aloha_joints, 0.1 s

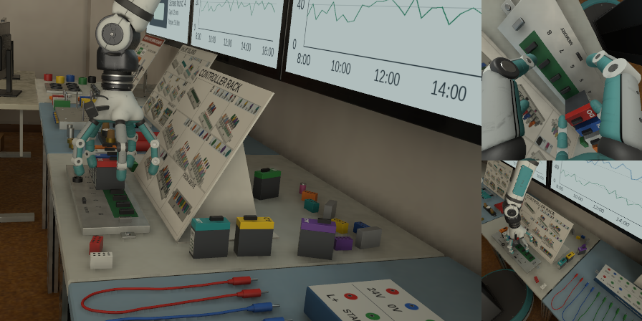R joints 17 78 129 7 -29 -115, 258 -75 859, 1 -7 -100, -4 100 -7, 117, tips 0 -72 147, 68 -22 146, 36 53 147, -35 52 147, -68 -22 147. Torso joints 983. Base. Camera 124 -1185 1160, 32 92 -24, 95 -31 9
[0.297, 1.356, 2.259, 0.122, -0.506, -2.012, 0.74, 0.000, -0.072, 0.147, 0.068, -0.022, 0.146, 0.036, 0.053, 0.147, -0.035, 0.052, 0.147, -0.068, -0.022, 0.147, 0.983, 0.000, 0.000, 0.000]

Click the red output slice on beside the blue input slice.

[0.300, 1.356, 2.259, 0.123, -0.506, -2.016, 0.76, 0.000, -0.074, 0.147, 0.070, -0.023, 0.146, 0.040, 0.055, 0.147, -0.038, 0.051, 0.148, -0.070, -0.023, 0.147, 0.983, 0.000, 0.000, 0.000]
